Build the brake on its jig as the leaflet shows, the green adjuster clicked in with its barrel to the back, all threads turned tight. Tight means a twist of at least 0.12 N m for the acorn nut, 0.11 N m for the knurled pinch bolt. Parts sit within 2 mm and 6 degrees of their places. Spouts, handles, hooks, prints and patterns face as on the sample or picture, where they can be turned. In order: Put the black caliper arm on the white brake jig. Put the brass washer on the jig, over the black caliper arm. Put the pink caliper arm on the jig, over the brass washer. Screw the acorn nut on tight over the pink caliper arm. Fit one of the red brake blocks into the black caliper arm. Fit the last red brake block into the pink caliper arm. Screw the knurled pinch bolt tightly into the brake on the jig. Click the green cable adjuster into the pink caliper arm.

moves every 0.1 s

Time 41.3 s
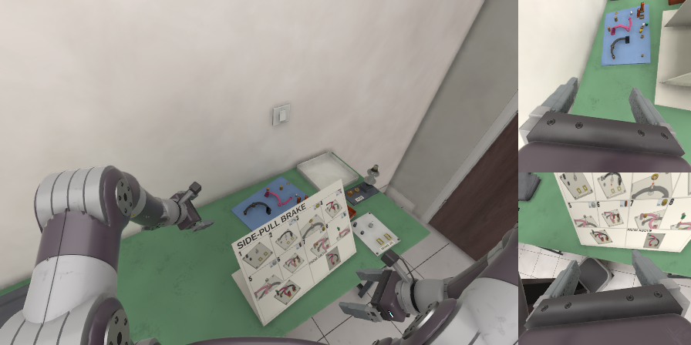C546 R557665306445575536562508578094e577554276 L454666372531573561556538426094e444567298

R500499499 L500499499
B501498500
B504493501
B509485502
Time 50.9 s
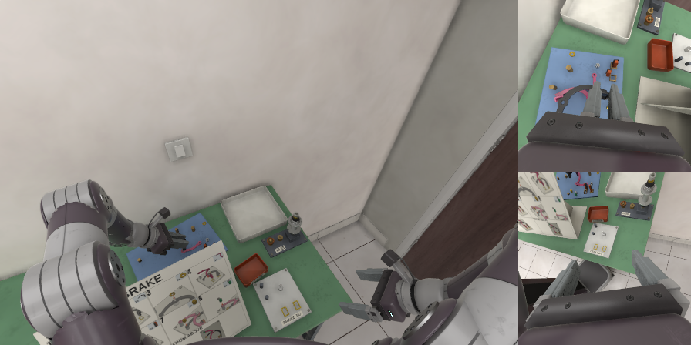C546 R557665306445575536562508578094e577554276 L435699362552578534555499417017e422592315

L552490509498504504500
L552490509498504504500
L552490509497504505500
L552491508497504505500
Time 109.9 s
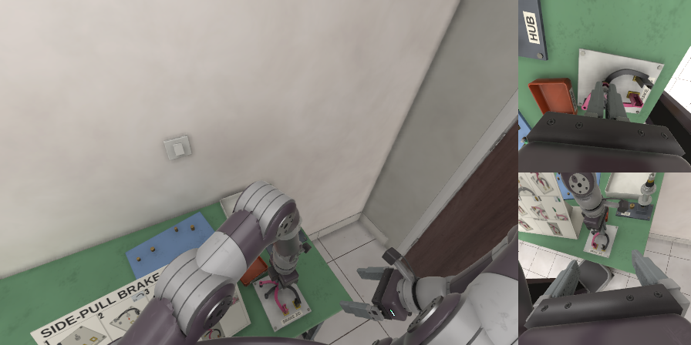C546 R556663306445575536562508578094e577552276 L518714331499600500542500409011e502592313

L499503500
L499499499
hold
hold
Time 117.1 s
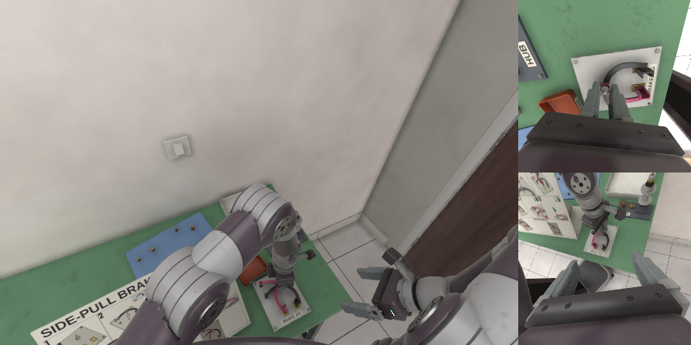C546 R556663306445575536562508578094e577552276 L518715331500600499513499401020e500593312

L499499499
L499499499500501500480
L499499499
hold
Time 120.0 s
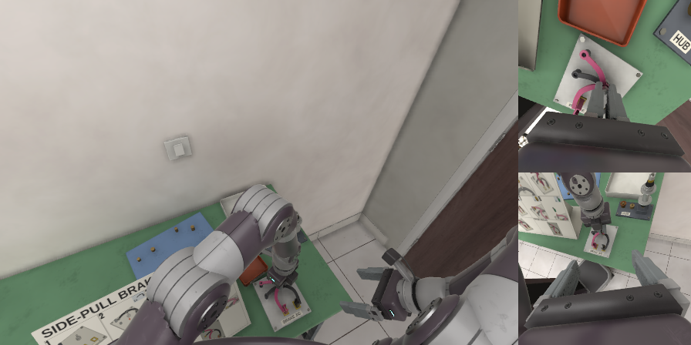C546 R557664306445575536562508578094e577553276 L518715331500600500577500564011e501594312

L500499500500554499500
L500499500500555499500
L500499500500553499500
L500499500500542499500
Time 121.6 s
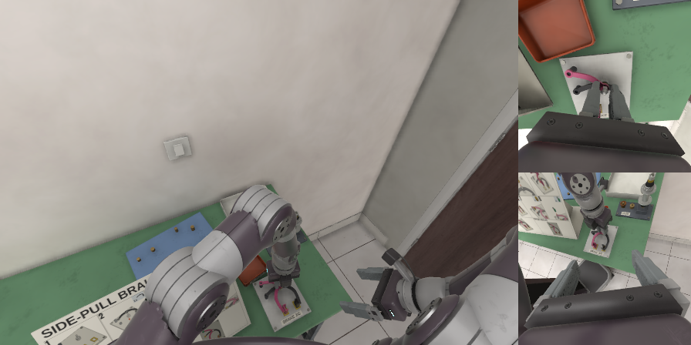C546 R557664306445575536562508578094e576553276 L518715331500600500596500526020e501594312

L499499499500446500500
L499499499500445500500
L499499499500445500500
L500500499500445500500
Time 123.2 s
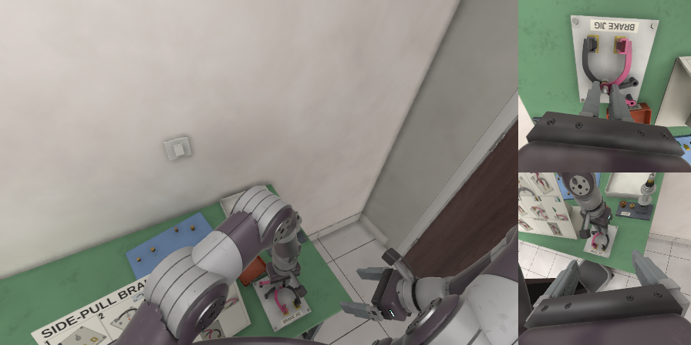C546 R556664306445575536562508578094e576553276 L518716331500600500408500461020e500594311

L499499499500445500500
L499499499500445500500
L499499500500446500500
L499499500500448501500
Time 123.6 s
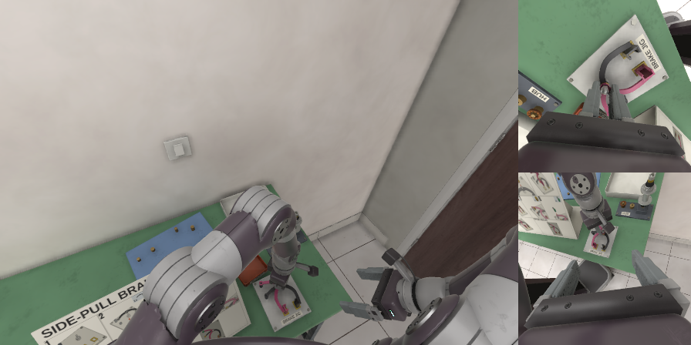C546 R556664306445575536562508578094e576553276 L518715331500600499466499406020e500594312

L499499499501457501500
L500499499501470500500
L500499499500484500500
hold
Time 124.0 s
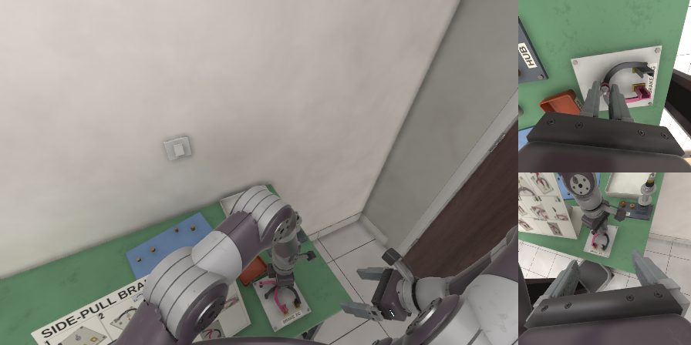C546 R556664306445575536562508578094e576553276 L518715331500600499513499401020e500594311

hold
L499499499500500499480
Le504498503
hold
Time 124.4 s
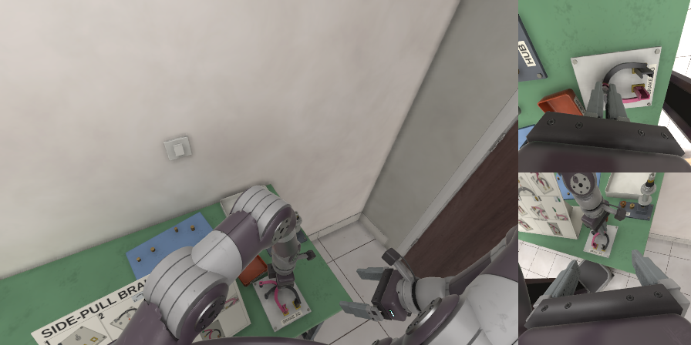C546 R556664306445575536562508578094e576553276 L518715331500600499513499401011e500594312

hold
L499499500501502500500
L499499500501507500500
L499499500500516500500
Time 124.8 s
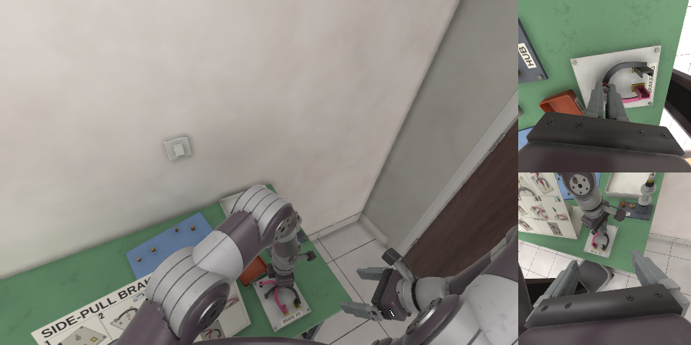C546 R556664306445575536562508578094e576553276 L518715331500600500509500400011e501594312

L499499500500532500500
L499499500500546500500
L499499500500553500500
L499499500500555499500
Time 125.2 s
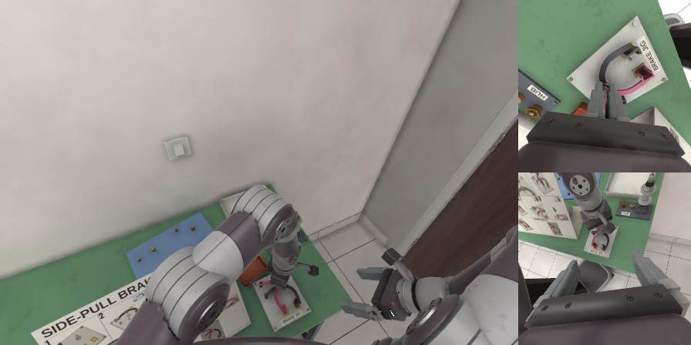C546 R556664306445575536562508578094e576553276 L518715331499600500450499413011e501594312

L499499500500555499500
L499499500500555500500
L499499501500556500500
L499499501500555500500
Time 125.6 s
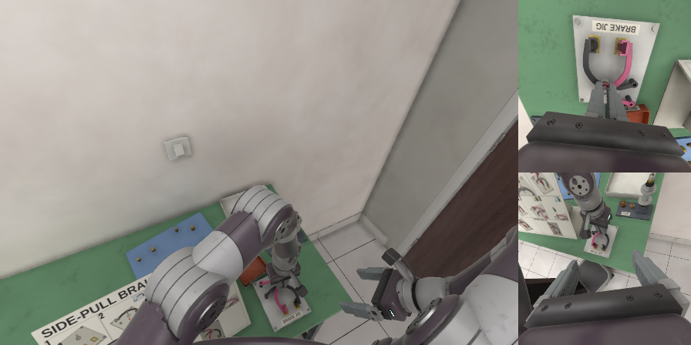C546 R556664306445575536562508578094e576553276 L518715331500600500405500468011e501594312

L499499501500555500500
L499499501500555499500
L500499501500555499500
L500499501500555500500
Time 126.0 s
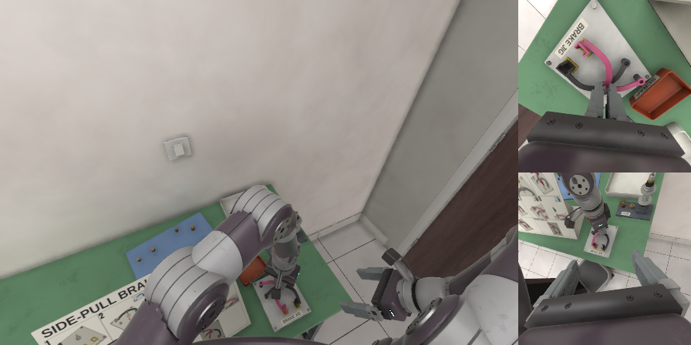C546 R556664306445575536562508578094e576553276 L518715331500600500412500547011e500594312

L500499501500555500500
L500499501500555499500
L500499500500555499500
L500499500500555499500
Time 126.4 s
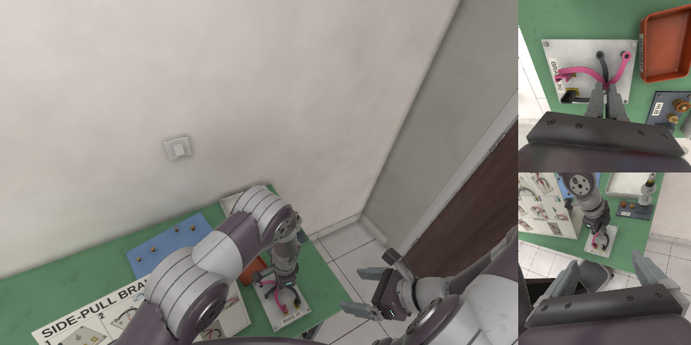C546 R557664306445575536562508578094e577553276 L518716331500600500484500599011e501594312

L500499500500555499500
L500499500500555499500
L500499500500555499500
L500499500500554499500
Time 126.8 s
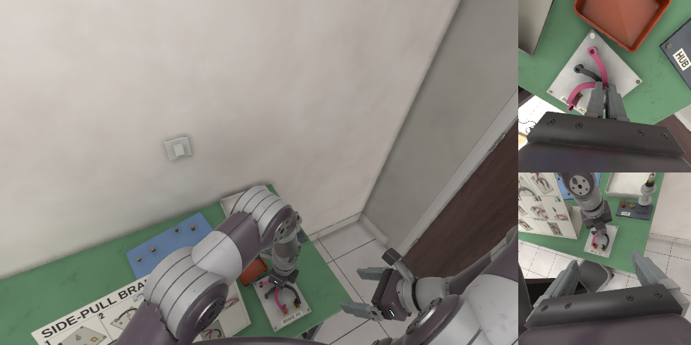C546 R557664306445575536562508578094e577553276 L518716331500600500562501579011e501594311

L500499500500555499500
L500499500500555499500
L500499500500554499500
L500499499500552499500
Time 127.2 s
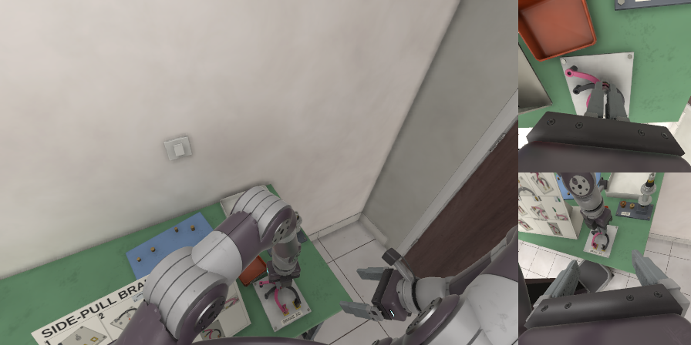C546 R557664306445575536562508578094e577553276 L518716331500600500600500508011e500594311

L500499499500543499500
L499499499499530499500
L499499499500516499500
L499499500500505500500
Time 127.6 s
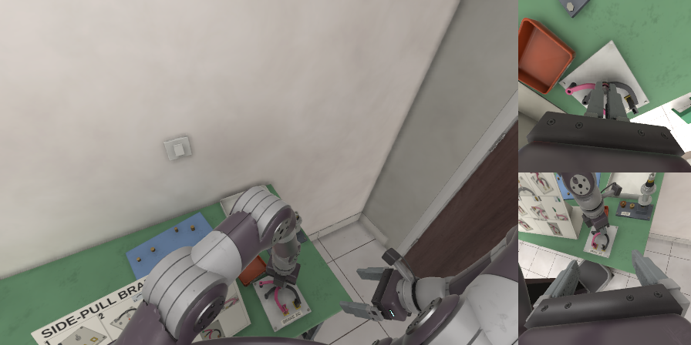C546 R557664306445575536562508578094e576553276 L518716331500600500592500462011e500594311

hold
hold
L499499500500500500510
L499499500501499500509
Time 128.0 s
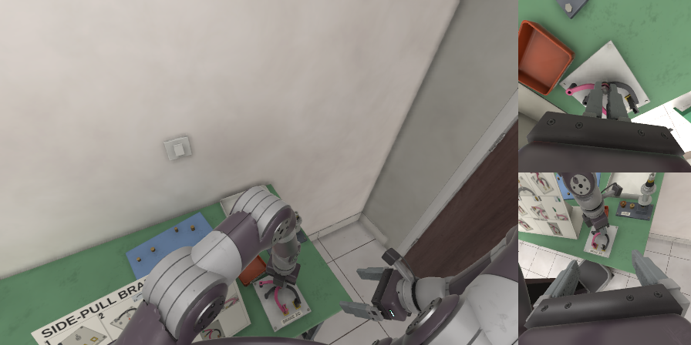C546 R556664306445575536562508578094e576553276 L518716332500600499592500461021e500594312

L499500499500493500500
L499500498500484500500
L499499499500468500500
L499499499500453500500
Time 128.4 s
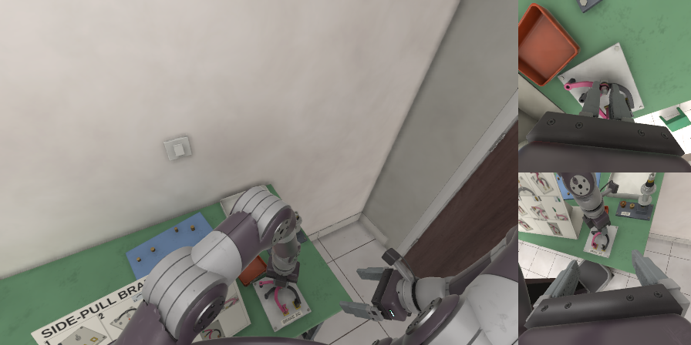C546 R556664306445575536562508578094e576553276 L518716331500600500599500487020e500594311

L499499499501447501500
L499499499501446501500
L499499499500445500500
L499499499500445500500
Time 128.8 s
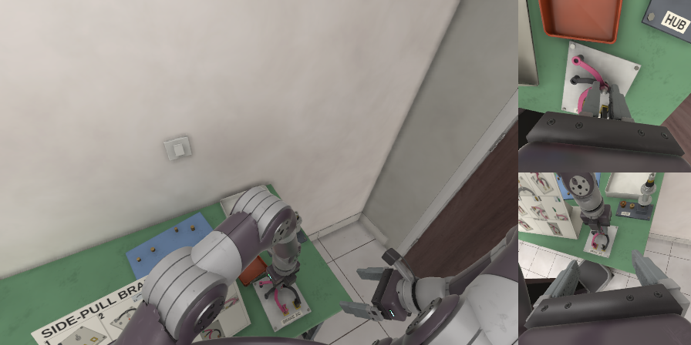C546 R556664306445575536562508578094e576553276 L518716331500600500578500562020e500594311

L499499499500446500500
L499499499500446500500
L499500499500445501500
L499500499500445501500
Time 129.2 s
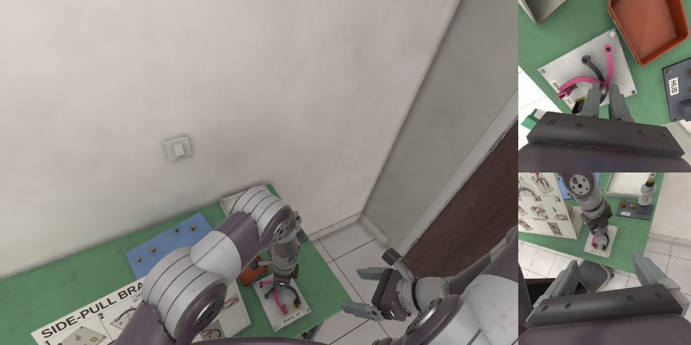C546 R557664306445575536562508578094e576553276 L518716332500600500508500600020e500594311

L499499499500445500500
L499499499500446500500
L499499499500446501500
L499499499500446501500
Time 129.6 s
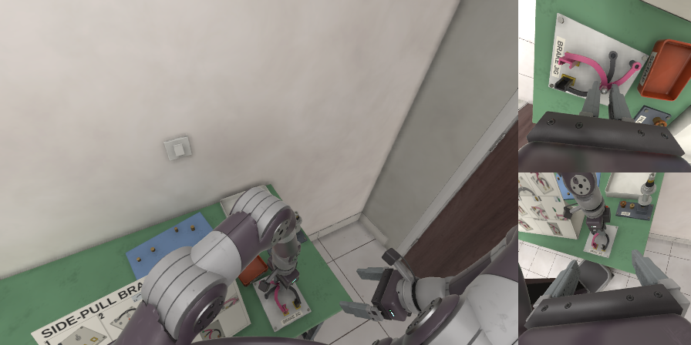C546 R557664306445575536562508578094e576553276 L518716331499600499432500574020e500594311

L500499499501445500500
L500499499501445500500
L499499499500445500500
L499499500500446500500
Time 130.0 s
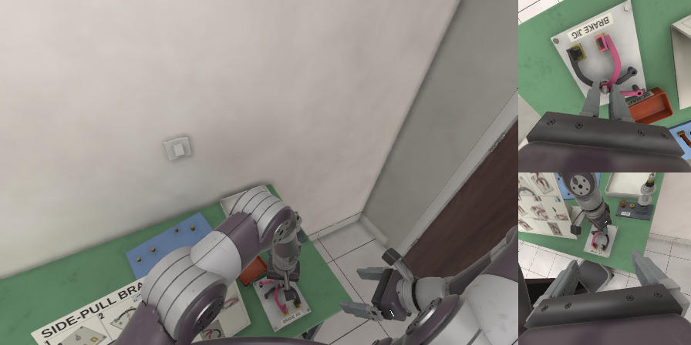C546 R556664306445575536562508578094e576553276 L518716331500600499400500501020e500594311

L499500500500446500500
L499500499500445500500
L499499499501445500500
L499499499501446501500
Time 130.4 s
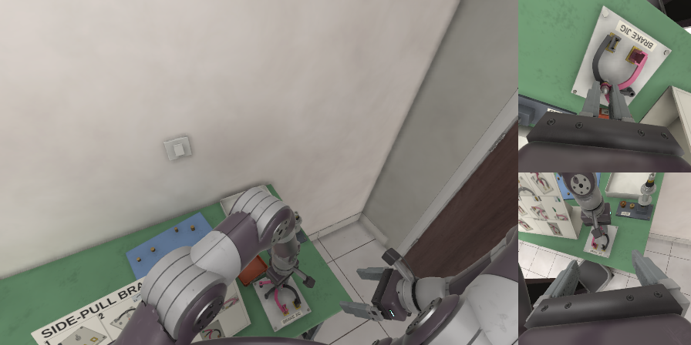C546 R556664306445575536562508578094e576553276 L518716331500600499432500427020e500594311

L499499499500446501500
L500499499500447500500
L500499499501457500500
L499499499501471500500
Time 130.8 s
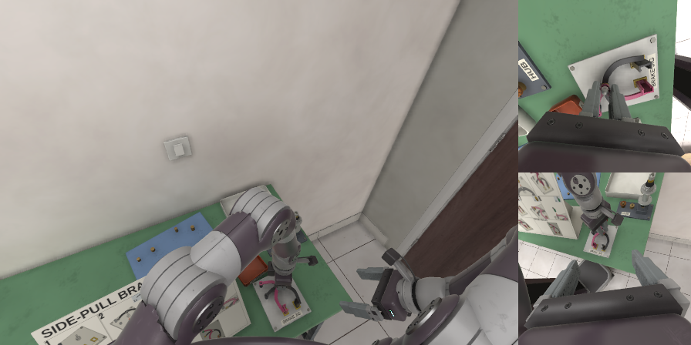C546 R556664306445575536562508578094e576553276 L518716331500600500499500400020e500594311

L499499499500485500500
L499499500500495500500
hold
L499499499500500500480
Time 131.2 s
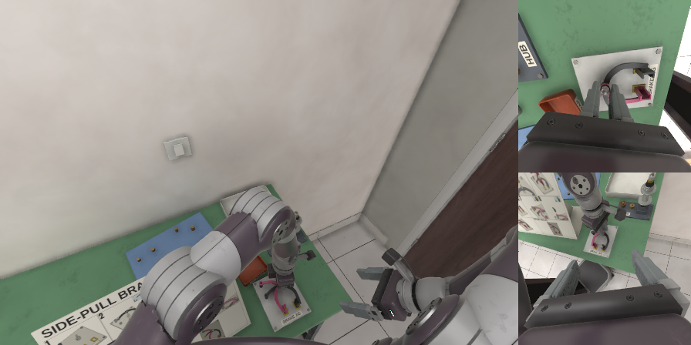C546 R556664306445575536562508578094e576553276 L518716332500600500513500401020e500594311

hold
hold
hold
L499499500500501500500
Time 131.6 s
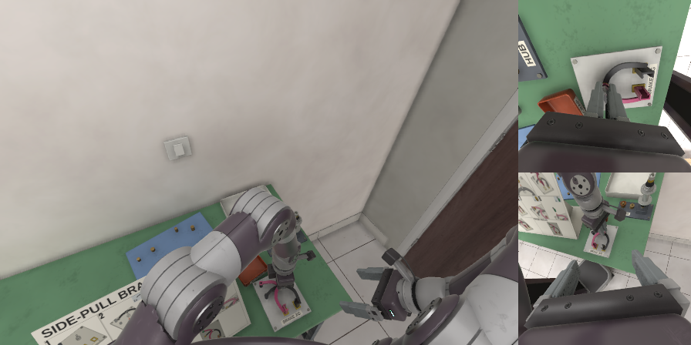C546 R556664306445575536562508578094e576553276 L518716331500600499513499401011e500594311

L499499500500507499500
L499499500500516499500
L499499500500532500500
L499499500500547500500
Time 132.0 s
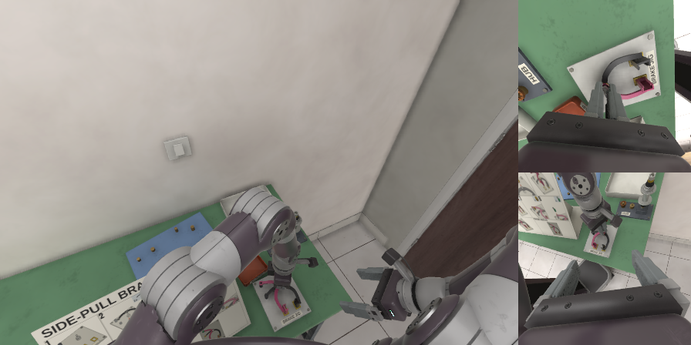C546 R556664306445575536562508578094e576553276 L518716331500600499478499402011e500594311

L499499500500554499500
L499499500500555499500
L499499500500555499500
L499499500500555500500
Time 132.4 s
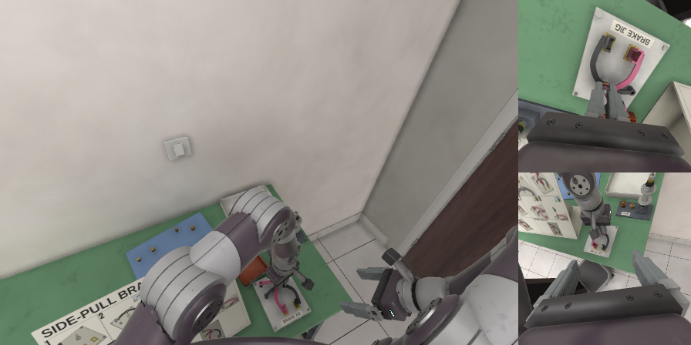C546 R556664306445575536562508578094e576553276 L518716331500600499414500449011e500594311

L499499500500555500500
L499499500500555499500
L499499500500555499500
L499499500500555500500
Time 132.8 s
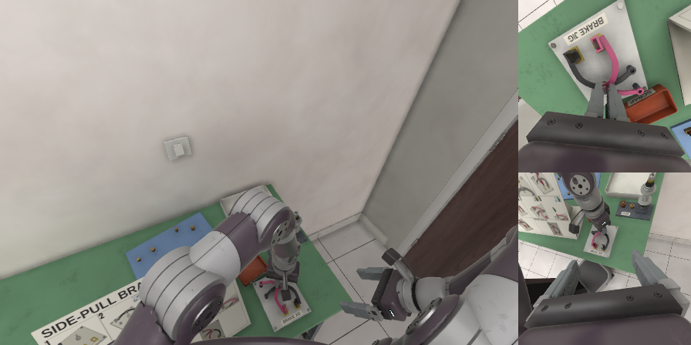C546 R556664306445575536562508578094e576553276 L518716331500600499404500529011e500595311

L499499500500555500500
L499499500500555500500
L499499500500554499500
L499499500500554499500
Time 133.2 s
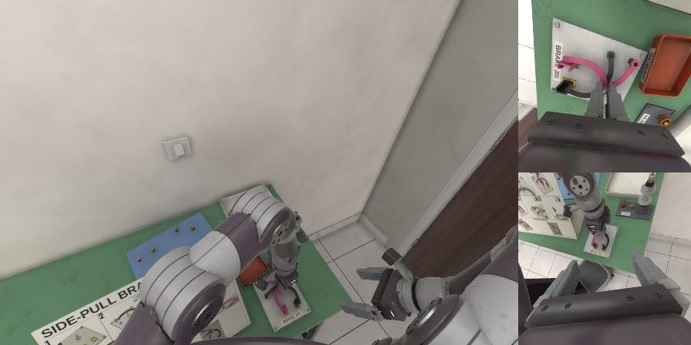C546 R556664306445575536562508578094e576553276 L518716331500600499455500589011e500595311

Re499500500 L499499500500555500500e503499503
L499499500500555500500
L500499500500554500500
L500499500500553499500
